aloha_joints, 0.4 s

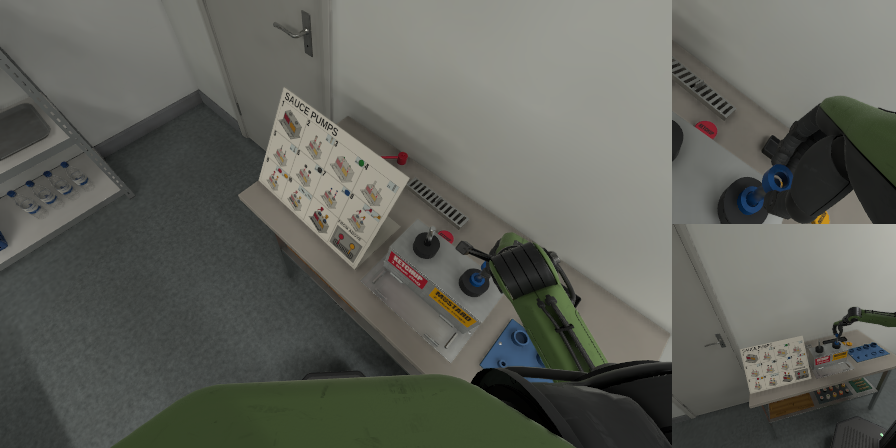R joints -19 34 128 -86 61, 363 -337 249, 0 0 -100, 73 -69 0, 24, tips 16 27 124, 24 65 126, 6 65 125, -10 41 62. Torso joints 917. Base. Camera 117 -3 875, 50 -2 -87, -4 -100 0
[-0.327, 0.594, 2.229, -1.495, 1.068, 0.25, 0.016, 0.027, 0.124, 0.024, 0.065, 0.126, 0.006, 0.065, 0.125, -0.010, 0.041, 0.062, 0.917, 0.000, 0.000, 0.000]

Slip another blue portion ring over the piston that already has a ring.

[-0.375, 0.561, 2.100, -1.259, 0.956, 0.09, 0.016, 0.028, 0.124, 0.024, 0.063, 0.126, 0.006, 0.064, 0.125, -0.010, 0.040, 0.063, 0.917, 0.000, 0.000, 0.000]
